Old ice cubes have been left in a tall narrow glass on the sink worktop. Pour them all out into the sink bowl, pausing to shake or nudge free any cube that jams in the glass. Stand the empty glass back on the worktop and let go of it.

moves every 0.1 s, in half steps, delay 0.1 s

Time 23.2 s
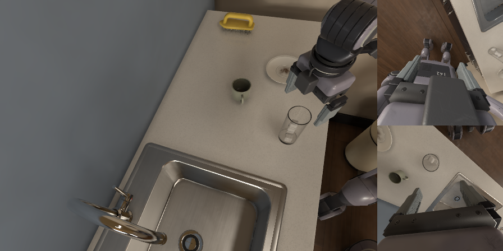C560 R554615326500600500541500409094e606588366 L599599241500600501459499591094e662575223

hold
R504506507496508502500
R512514519489522505500
R520524535481538507500
R525530544475548508500
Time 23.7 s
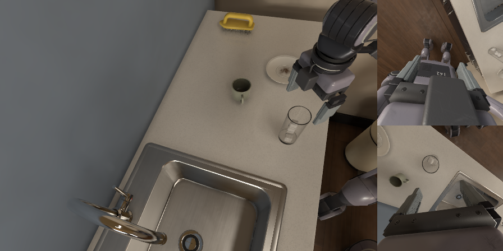C560 R554616327498600497535497406094e608590370 L599599241500600501459499591094e662575223

R525534545472554507500
R525534544470558507500
R523534540468558503500
R521532536466556499500
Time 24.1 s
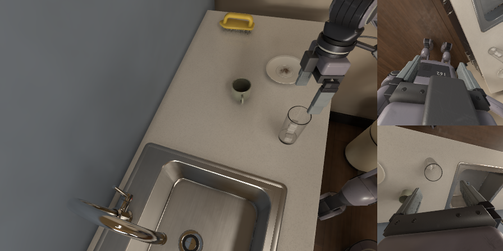C560 R560623336488597480499480402094e616603387 L599599241500600501459499591094e662575223

R516526528472542498500e492608542
R510516515483526497500e484578522
R506508508492516497500e484548508
R505504506494512496500
